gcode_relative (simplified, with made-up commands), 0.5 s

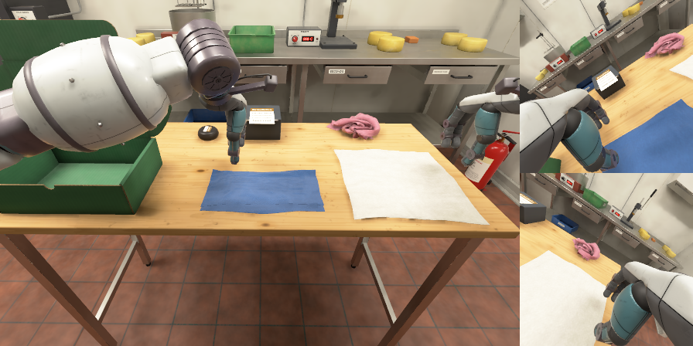R 771 -469 98, 1 0 -100, 100 -7 1, 56, tips 21 20 153, 30 96 155, 6 97 154. L 788 58 91, -4 0 -100, -100 1 4, 57, tips 21 -19 154, 30 -97 155, 6 -96 155. Base. Head 0 37. Camera 262 0 413, 80 0 -60, 0 -100 0

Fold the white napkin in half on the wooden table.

T1 G91 G1 X0.8 Y0.3 Z-5.4 A0.0 B0.0 C0.0 S56.2
T2 G91 G1 X-0.6 Y-66.6 Z-1.3 A0.0 B-0.7 C-1.0 S56.7
